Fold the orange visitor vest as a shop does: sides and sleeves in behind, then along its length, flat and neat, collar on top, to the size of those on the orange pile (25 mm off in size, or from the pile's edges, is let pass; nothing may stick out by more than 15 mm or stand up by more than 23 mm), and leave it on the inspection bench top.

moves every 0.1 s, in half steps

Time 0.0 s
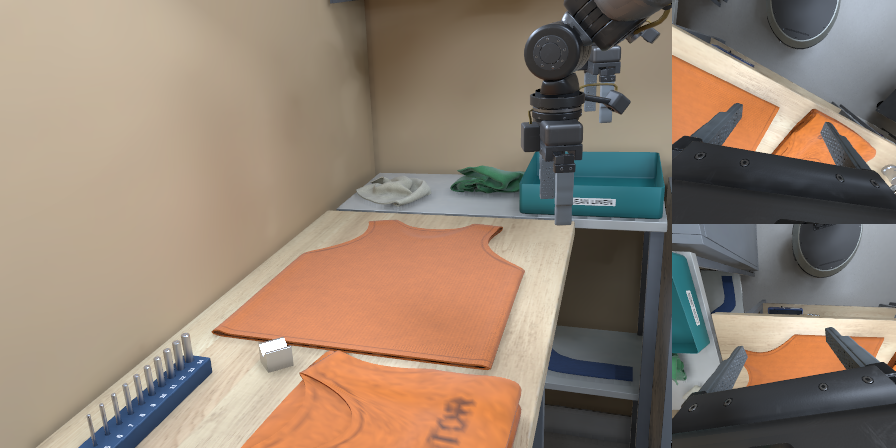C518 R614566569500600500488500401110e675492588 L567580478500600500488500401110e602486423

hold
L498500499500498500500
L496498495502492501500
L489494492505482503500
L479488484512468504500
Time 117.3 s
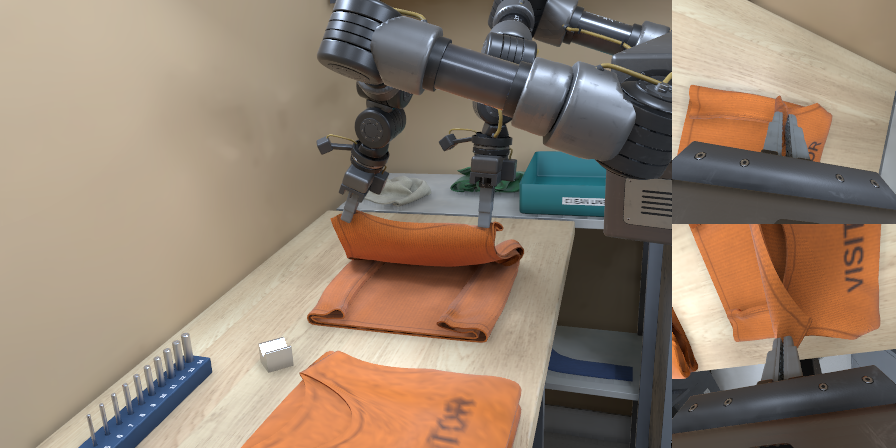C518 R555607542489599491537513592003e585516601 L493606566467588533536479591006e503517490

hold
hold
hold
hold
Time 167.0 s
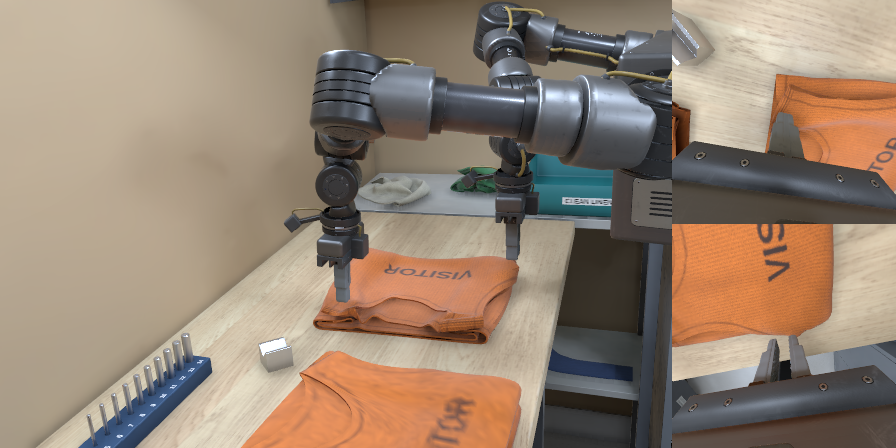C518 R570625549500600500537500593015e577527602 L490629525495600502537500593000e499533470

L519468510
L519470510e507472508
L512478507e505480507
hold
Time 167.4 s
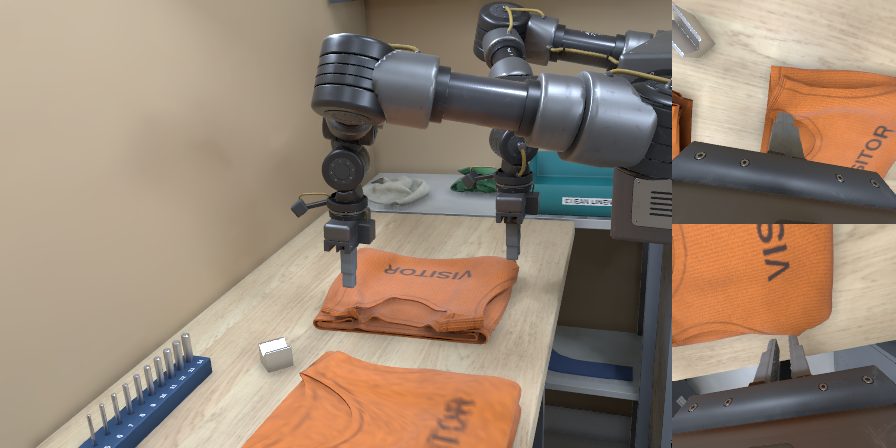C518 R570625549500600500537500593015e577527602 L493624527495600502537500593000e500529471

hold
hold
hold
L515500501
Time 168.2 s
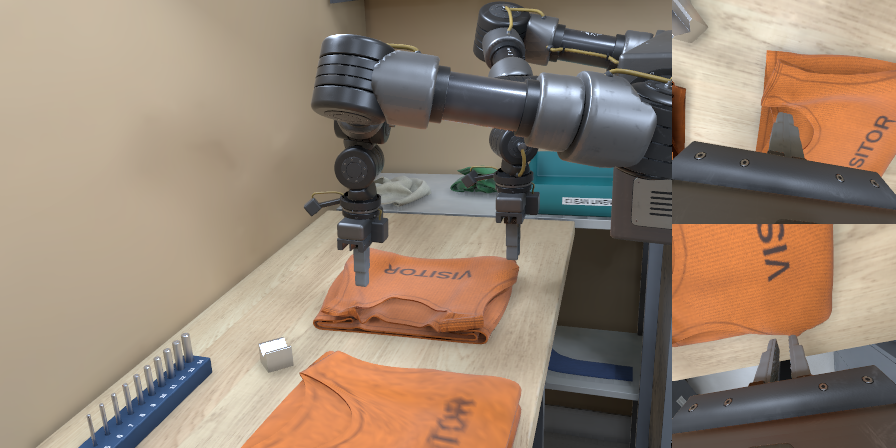C518 R570625549500600500537500593015e577527602 L499625528495600502537500593000e500529471

hold
hold
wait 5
L492502502
L482504504
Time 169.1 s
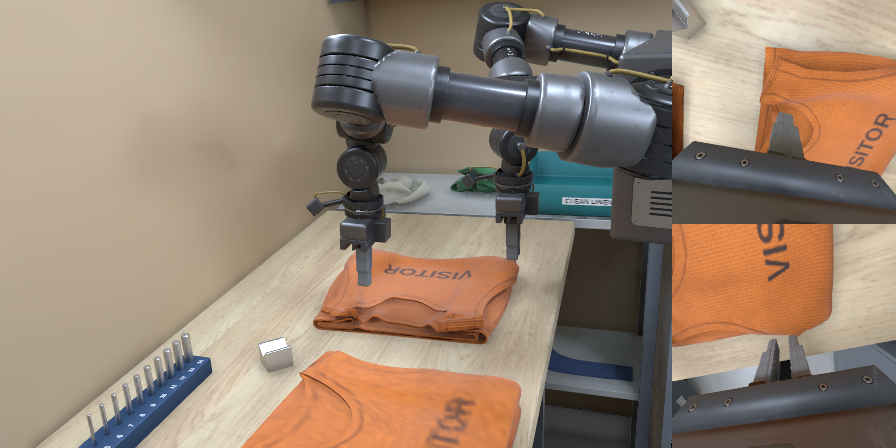C518 R570625549500600500537500593015e577527602 L499625528495600502537500593000e500529472

L477506506
L472510505
L472514505
L470518504
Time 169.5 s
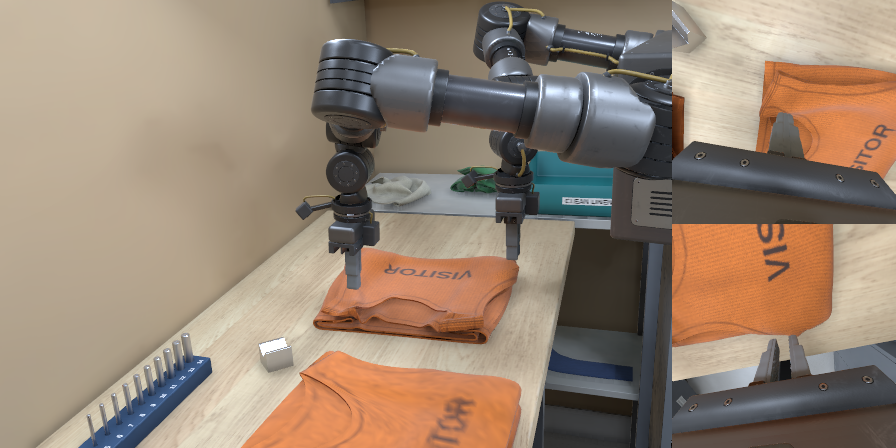C518 R570625549500600500537500593015e577527602 L494627529496600502537500593000e500531473

L472518505
L473522504
L475526505
L478528504
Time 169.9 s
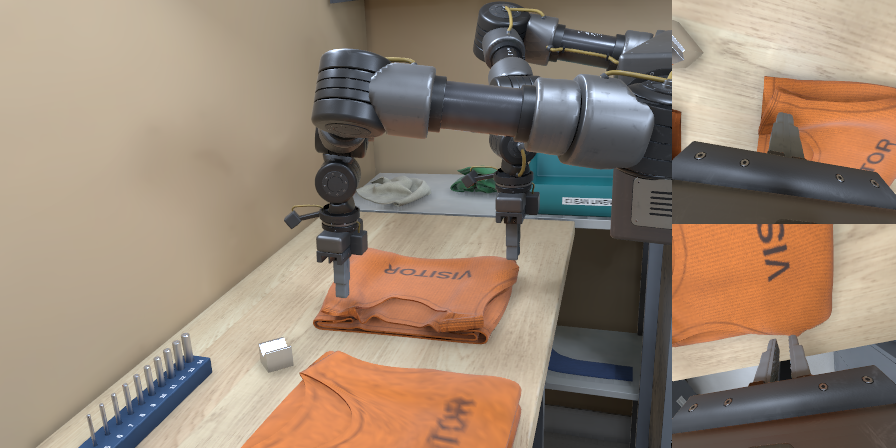C518 R570625549500600500537500593015e577527602 L488631530496600502537500593000e499534475

L485528503
L491528500
L496524500
L497520501
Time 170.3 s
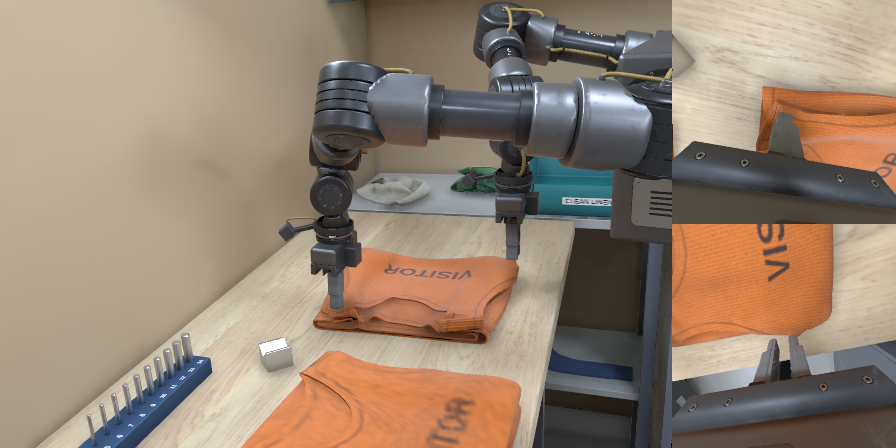C518 R570625549500600500537500593015e577527602 L486636530496600502537500593000e499538476

L499514502
L495506504
L493502505
L490500506
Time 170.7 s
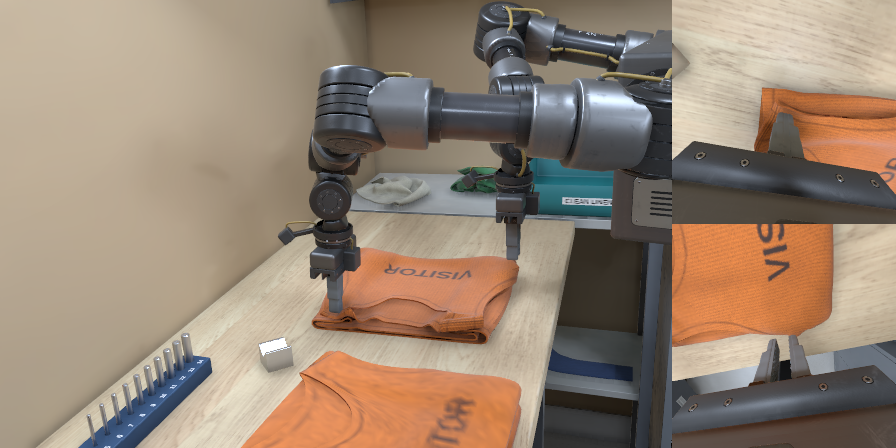C518 R570625548500600500537500593015e577527602 L485638531495600502537500593000e499539477

L489502508
L487500507
L487502507
L487502507
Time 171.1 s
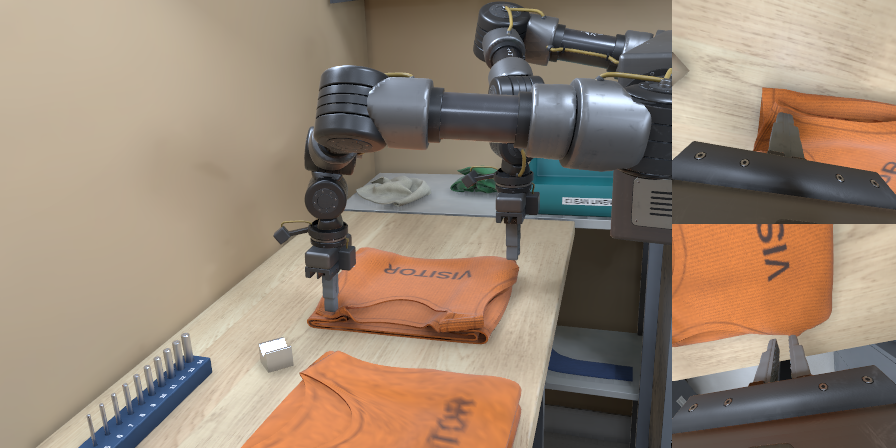C518 R570625549500600500537500593015e577527602 L483638532496600502537500593000e499539478

L488502509
L489500508
L490500506
L494500503
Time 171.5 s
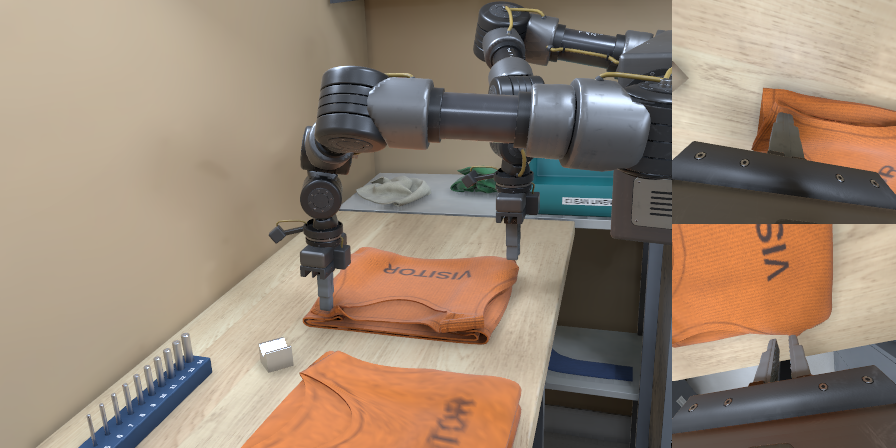C518 R570625549500600500537500593015e577527602 L481638533496600502537500593000e499540480

L496494503
L497484501e503484504
L497474501
L500470500
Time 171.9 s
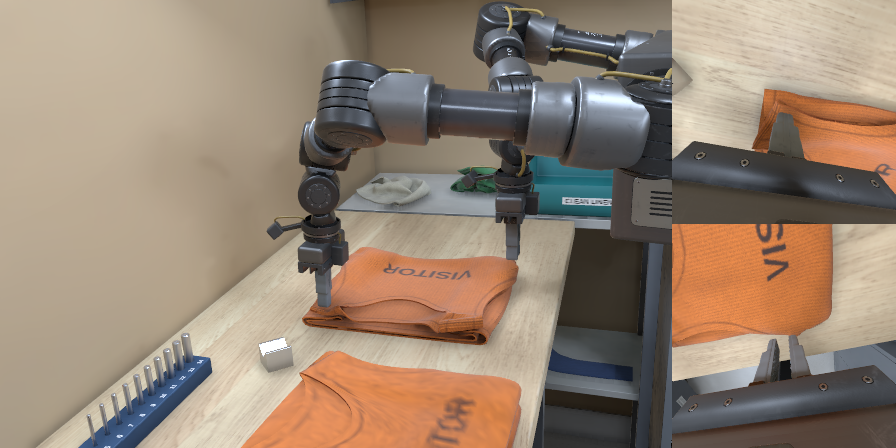C518 R570625549500600500537500593015e577527602 L480635534495600502537500593000e500537480

L502470501
L503474499
L508478493
L515484485
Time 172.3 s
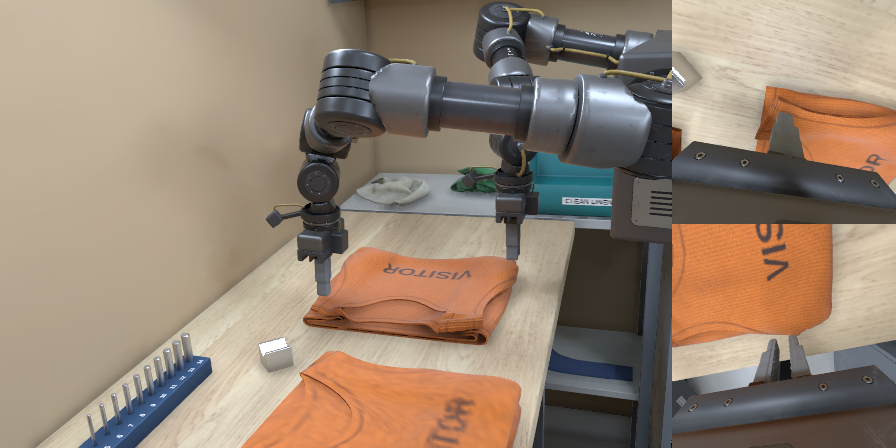C518 R570625549500600500537500593015e577527602 L481630533495600502537500593000e500534479

L520486479
L524486477
L524484477
L522486480
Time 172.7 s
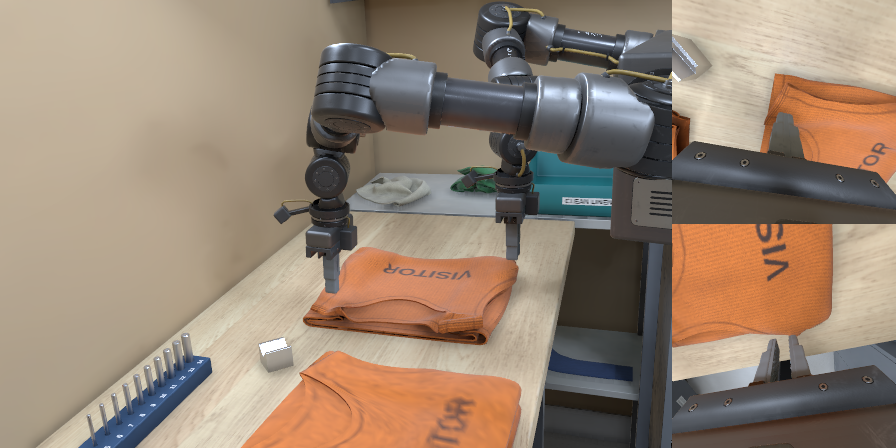C518 R570625548500600500537500593015e577527602 L485627529495600502537500593000e500532474

L513492489
hold
hold
L500500500
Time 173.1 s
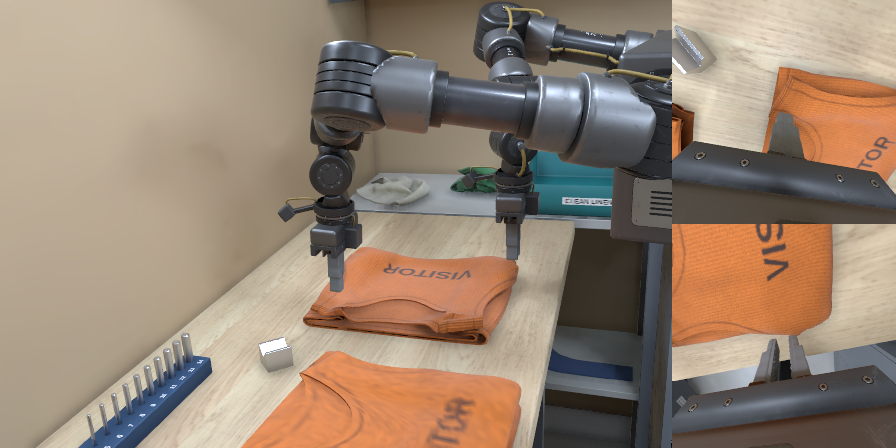C518 R570625549500600500537500593015e577527602 L487626528495600502537500593000e499531472

hold
L508500498
L522500498
L533498497
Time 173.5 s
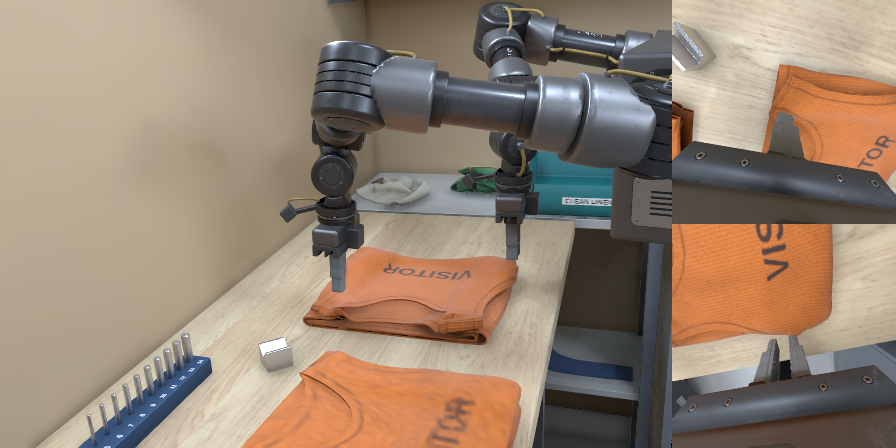C518 R570625549500600500537500593015e577527602 L488627527495600502537500593000e499531471

L538498498
L530498496
L517500498
hold
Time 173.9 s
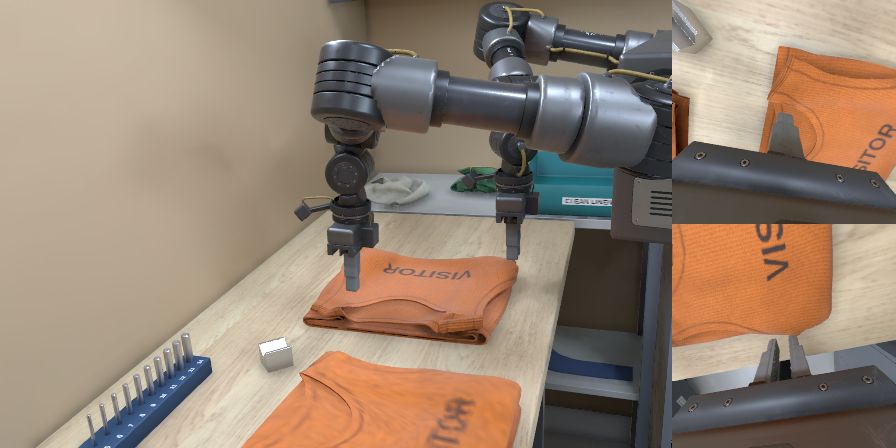C518 R570625549500600500537500593015e577527602 L494626527495600502537500593000e499530470

hold
hold
L495502497
L489504494
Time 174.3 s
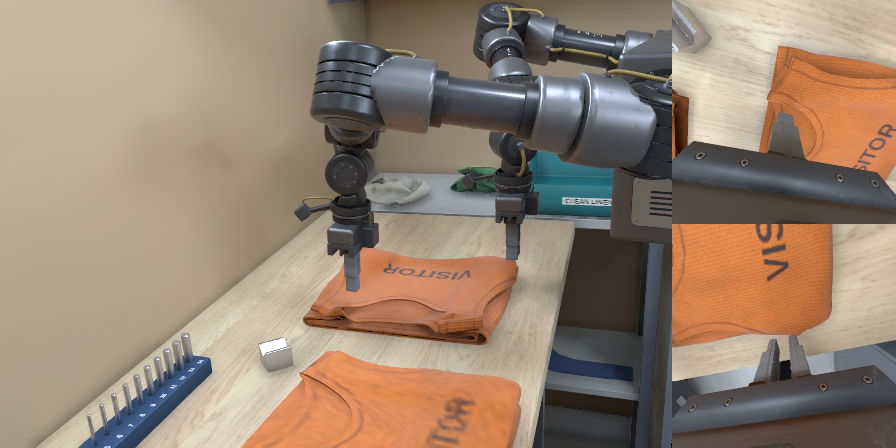C518 R570625549500600500537500593015e577527602 L494626527495600502537500593000e499531470

L483508489
L482510488
L482512488
L485514490
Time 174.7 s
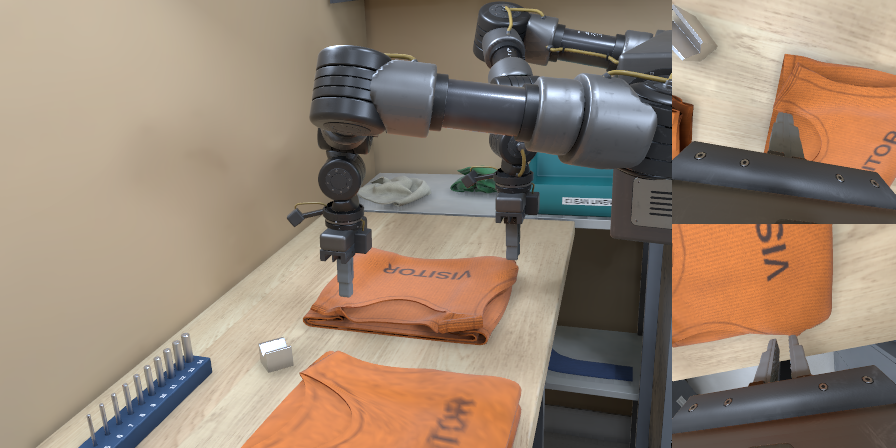C518 R570625548500600500537500593015e577527602 L490628525495600502537500593000e499532469

L489518492
L492522493e499508502
L494526494
L497528496
